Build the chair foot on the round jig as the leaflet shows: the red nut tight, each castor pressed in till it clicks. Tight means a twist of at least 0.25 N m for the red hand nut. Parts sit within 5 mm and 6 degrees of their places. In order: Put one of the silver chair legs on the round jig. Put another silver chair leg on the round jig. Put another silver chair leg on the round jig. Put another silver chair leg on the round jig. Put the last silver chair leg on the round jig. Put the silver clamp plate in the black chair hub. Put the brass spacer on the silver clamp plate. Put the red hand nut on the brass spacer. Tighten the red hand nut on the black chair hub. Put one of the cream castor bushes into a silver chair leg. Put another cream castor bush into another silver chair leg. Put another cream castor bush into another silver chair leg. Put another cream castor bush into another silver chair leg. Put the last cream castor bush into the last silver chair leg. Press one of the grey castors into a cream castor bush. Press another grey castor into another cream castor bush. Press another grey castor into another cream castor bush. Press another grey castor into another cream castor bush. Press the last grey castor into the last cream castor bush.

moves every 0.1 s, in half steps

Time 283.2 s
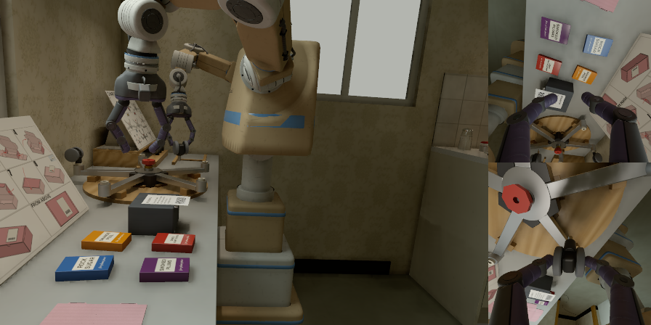C511 R445544543512596474588502548043t500469645i500528646e440458613 L448528412492598520408500460036t500526646i500474646e502461374

R582506402498448499500
R582510406498450499500
R579512411497452498500
R562516432497462498500
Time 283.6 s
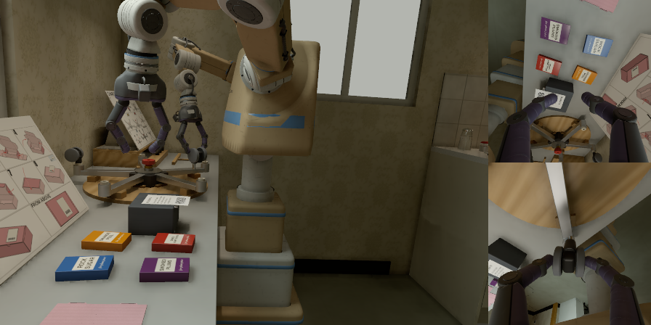C511 R462546523521596480564502576043t500469645i500528646e434458586 L448528411492598520408500460036t500526646i500474646e502461374

R546520455498472499500
R524512479497486501500
hold
hold
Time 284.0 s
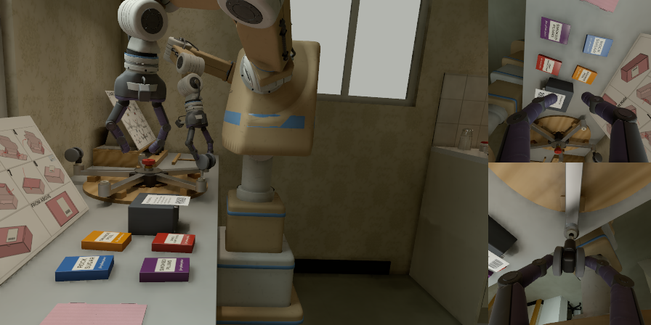C511 R468549516524595482554503584043t500469645i500528646e434460577 L448528412492598520408500460036t500526646i500474646e501461374

hold
R502498501
hold
R503500502498500499500
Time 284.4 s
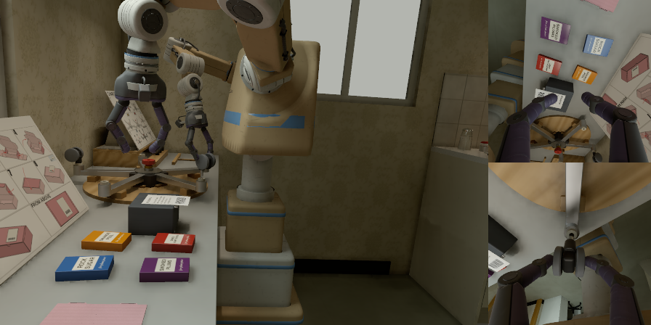C511 R468549516524595482554503584043t500469645i500528646e434461577 L448528412492598520408500460036t500526646i500474646e502461374

R502504504497500498500
R501504505
R501502503
hold
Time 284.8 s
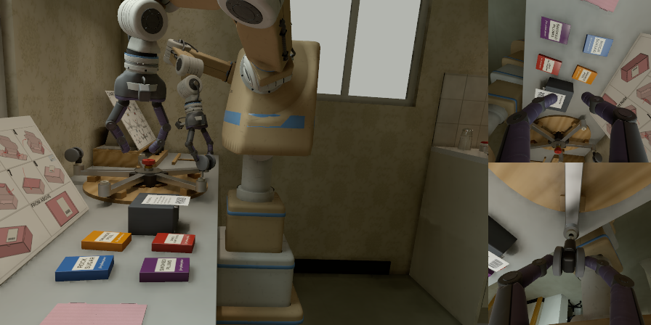C511 R468550516525595480554503584043t500469645i500528646e433462578 L448528412492598520408500460036t500526646i500474646e502461374

hold
hold
hold
R502498504
R501498505
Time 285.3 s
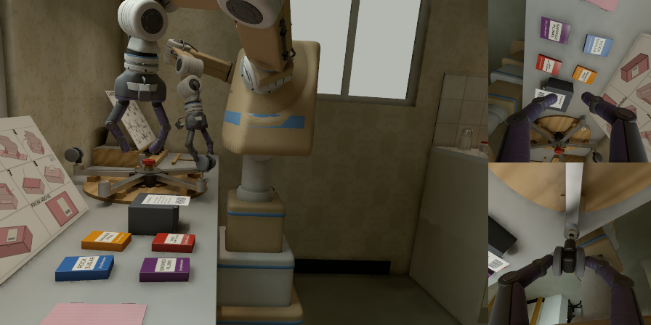C511 R468550516525595480554503584043t500469645i500528646e433462578 L448528412492598520408500460036t500526646i500474646e502461374

R501498505
hold
hold
R501500503
R501502503
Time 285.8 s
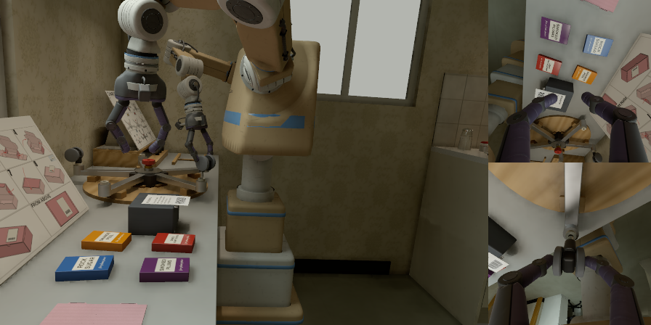C511 R468551517525595480554503584043t500469645i500528646e433462578 L448528412492598520408500460036t500526646i500474646e502461374

R502508504
R503512502
hold
R502500501
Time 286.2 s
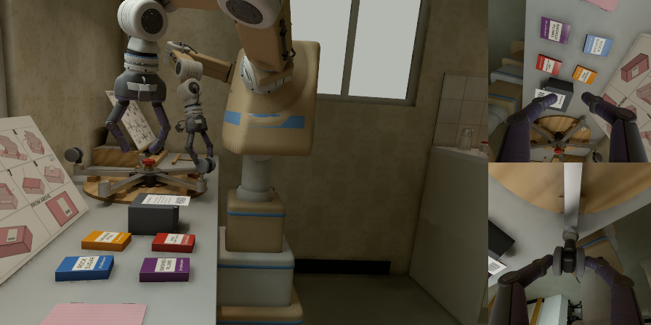C511 R468553517525595480554503584043t500469645i500528646e433464578 L448528412492598520408500460036t500526646i500474646e502461374

hold
hold
R501510503
R501524503
R503528502
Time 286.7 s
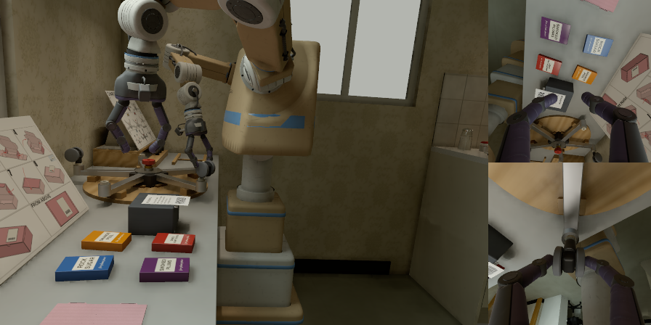C511 R468556517525595480554503584043t500469645i500528646e432466577 L448528412492598520408500460036t500526646i500474646e502461374

R503524502
R502522504
R501524503
R501524503
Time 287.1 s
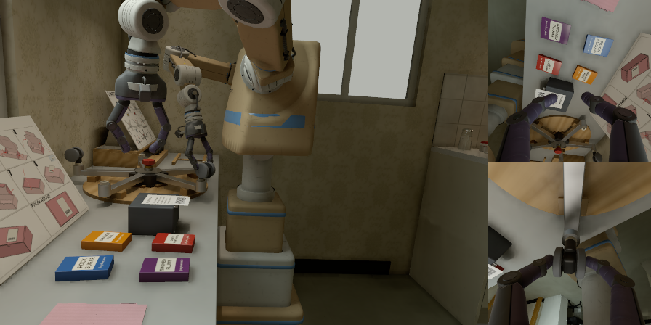C511 R468557517525595480554504584043t500470644i500529645e432468577 L448528412492598520408500460036t500526646i500474646e501461374

R501520505
R501510505
R501498505
R502492504
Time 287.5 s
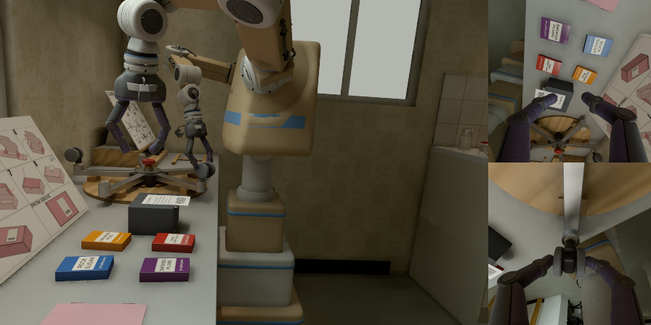C511 R468557517525595480554504584043t500470644i500529646e432468577 L448528412492598520408500460036t500526646i500474646e501461374

R502488504
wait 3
R503496502t500518495i500473491
R502498501t500501500i500499500
R501498503t500498500i500502500
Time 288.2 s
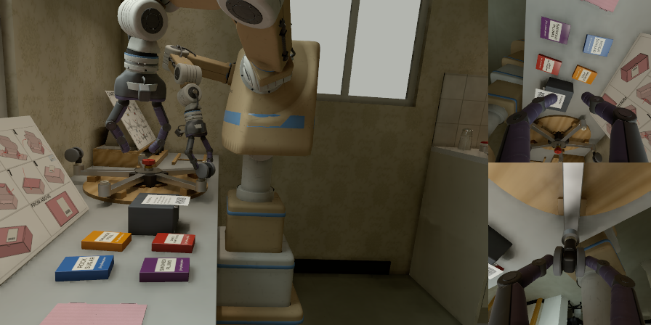C511 R468557517525595480554503584046t500468645i500531646e432467577 L448527412492598520408500460036t500526646i500474646e502461374

Rt500496500i500503500e500496500
Rt500496500i500503500
hold
R502494504t500499500i500503500
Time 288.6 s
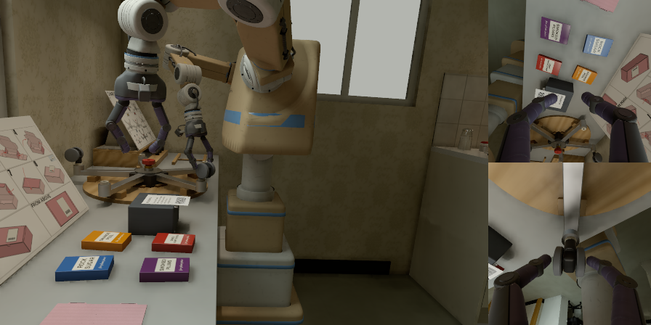C511 R468557517525595480554503584053t500464645i500533646e432467577 L448528412492598520408500460036t500526646i500474646e502461374

R499468506500502500500i500503500
R491444516502508501500t500500501
R466444547505522503500t500499501
R442464582511538504500
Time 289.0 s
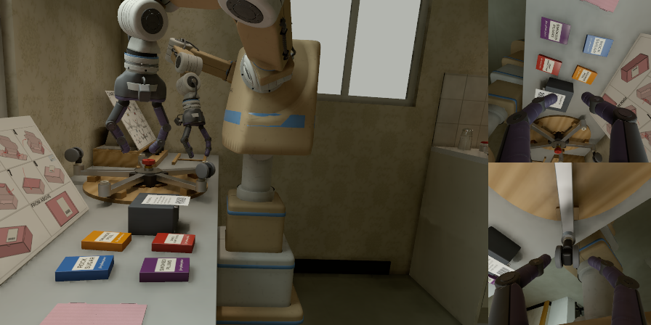C511 R462547523521596480563502578056t500463646i500536646e433460584 L448528411492598520408500460036t500526646i500474646e502461374

R430478598511546504500e521472600
R427484603513548505500
R429488604510548506500
R427492608510550506500
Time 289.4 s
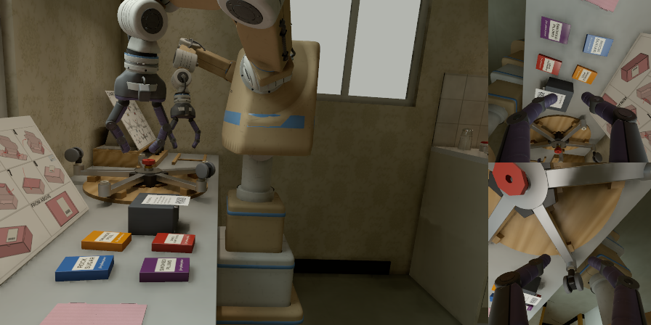C511 R447544545511598481586500551056t500463646i500536646e439456606 L448528412492598520408500460036t500526646i500474646e502461374

R432494606510548506500
R433494609509550508500
R434496612507550508500e549502579
R435498613504552509500
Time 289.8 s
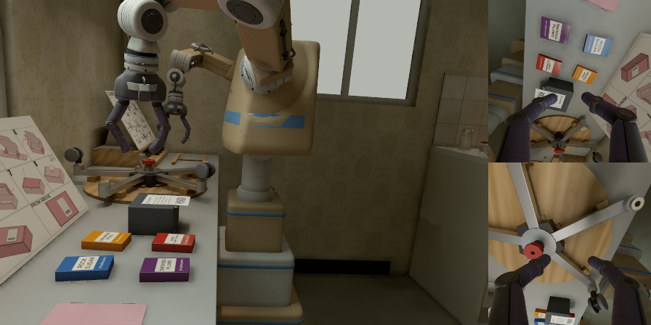C511 R432544568500599484599503517056t500463646i500536646e448457625 L448528412492598520408500460036t500526646i500474646e502461374

R437498614504552509500
R440498613504550509500
R441500614501550510500
R443500615500552512500
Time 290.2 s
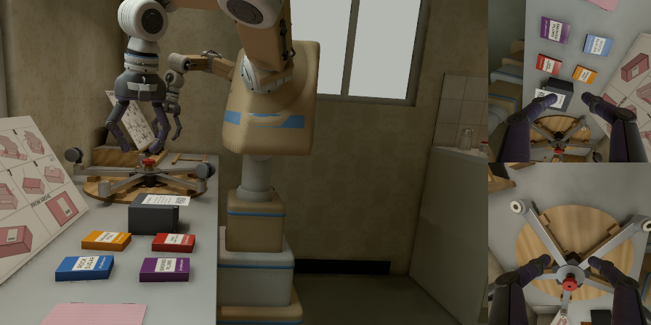C511 R418544591489598486597508479056t500463646i500536646e460462639 L448528412492598520408500460036t500526646i500474646e502461374

R448502615498552511500
R448502615497552510500e541520533
R450504619496552511500e538518526
R451504622495552513500
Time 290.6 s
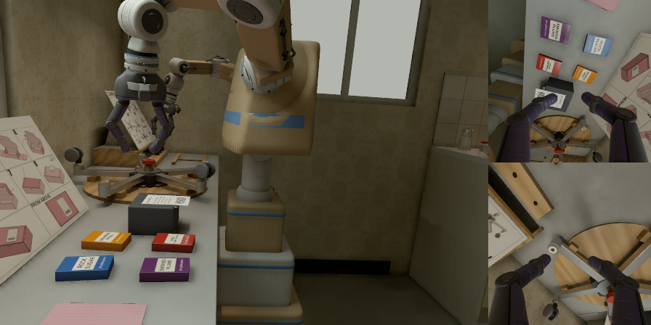C511 R407545615477597489582513445056t500463646i500536646e469467646 L448528412492598520408500460036t500526646i500474646e502461374

R455506622493552512500
R458508621491552511500
R460510622490552513500
R463512621489550515500
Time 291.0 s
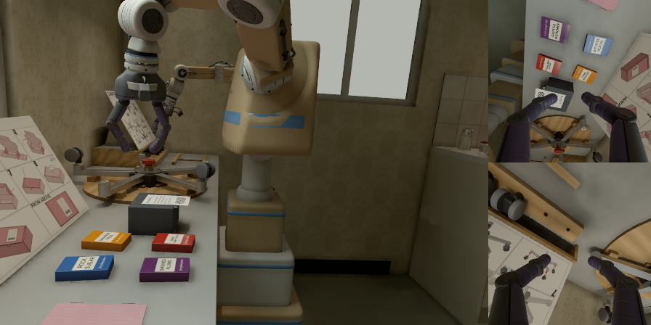C511 R398547641466594491555512418056t500463646i500536646e475472650 L448527412492598520408500460036t500526646i500474646e502461374

R467514622488550514500
R469518625487550515500
R472526620485548514500
R477532609485544514500
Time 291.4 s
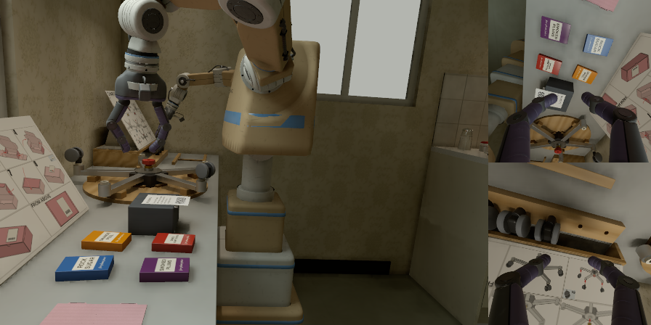C511 R392552666456589494523504403056t500463646i500536646e473476650 L448527412492598520408500460036t500526646i500474646e502461374

R483536585489536512500
R490536554492526509500
R495524525
R499506506501504503500
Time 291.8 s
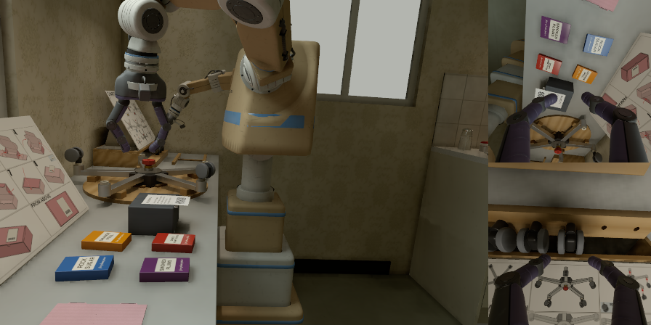C511 R390559676451587496508499400056t500463646i500536646e469481648 L448527412492598520408500460036t500526646i500474646e502461374

hold
R501496498
hold
hold
R502496497
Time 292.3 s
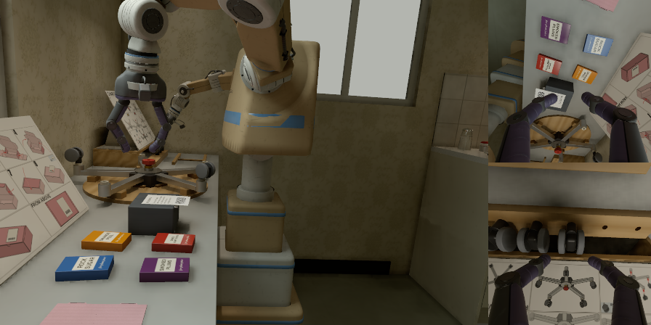C511 R389559676450587496508500400056t500463646i500536646e469481648 L448527412492598520408500460036t500526646i500474646e502461374

R501496494
hold
hold
hold
R504518498
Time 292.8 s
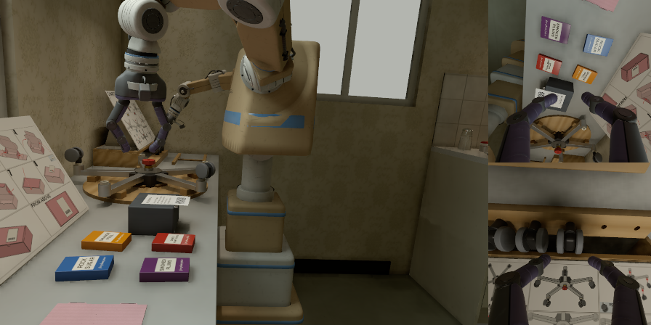C511 R389559676450587496508500400056t500463646i500536646e470481648 L448527412492598520408500460036t500526646i500474646e502461374

R503538495
R502546497
R501538498
R502520497
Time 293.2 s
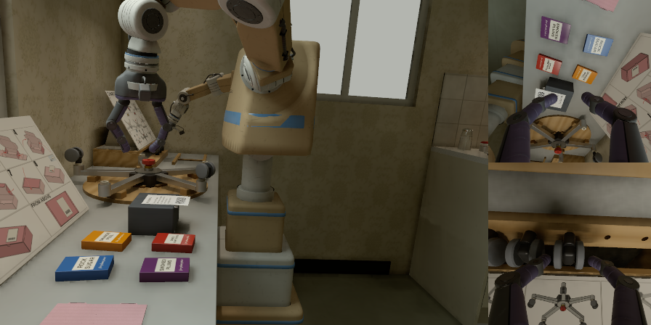C511 R389568675451587496508500400056t500463646i500536646e468486647 L448527412492598520408500460036t500526646i500474646e502461374

hold
hold
R503496499t500505500i500495500
hold
